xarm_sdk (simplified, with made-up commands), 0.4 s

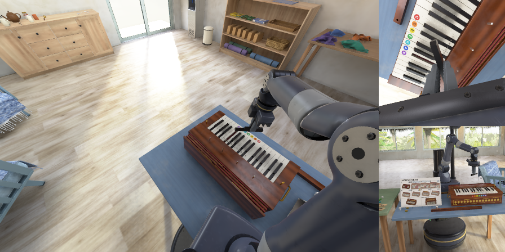R 459 207 310, 0 -1 -100, -83 -55 0, 9. Base. Camera 1 200 775, 50 38 -78, 61 -79 0
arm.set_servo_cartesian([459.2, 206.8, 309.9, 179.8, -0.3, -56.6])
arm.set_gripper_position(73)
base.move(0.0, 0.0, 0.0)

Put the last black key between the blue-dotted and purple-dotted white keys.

arm.set_servo_cartesian([494.2, 268.0, 226.8, 179.8, -0.4, -23.6])
arm.set_gripper_position(2)
